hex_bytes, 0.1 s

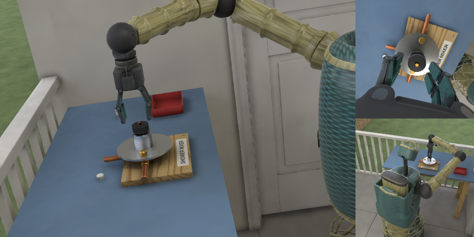R -205 536 1322, -1 100 0, 100 1 2, 64. Base. Camera 702, -6 39 92, 99 15 0

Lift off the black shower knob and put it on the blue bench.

7FE8008768008008006EB800800800
